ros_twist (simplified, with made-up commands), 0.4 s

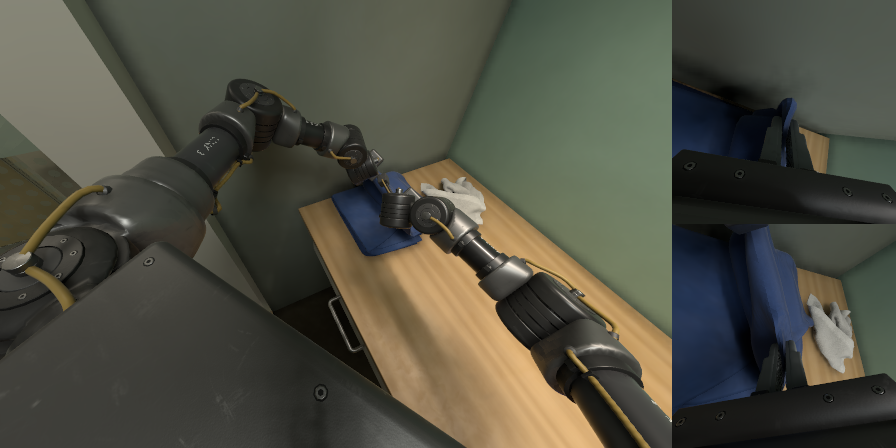R 645 128 983, 74 8 -67, 63 -41 65, 6. L 757 298 980, 77 20 -61, 63 -41 66, 7. Base. Head 32 52. Camera 115 40 1526, 53 32 -78, 52 -85 0

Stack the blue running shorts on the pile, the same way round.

right_twist: {linear: {x: -0.029, y: 0.014, z: -0.021}, angular: {x: 0.00, y: 0.00, z: 0.00}}
right_gripper: {position: 0.005}
left_twist: {linear: {x: -0.028, y: 0.016, z: -0.023}, angular: {x: 0.00, y: 0.00, z: 0.00}}
left_gripper: {position: 0.004}
cmd_vel: {linear: {x: 0.000, y: 0.000}, angular: {z: 0.000}}
head: {pan: 0.00, tilt: 0.00}
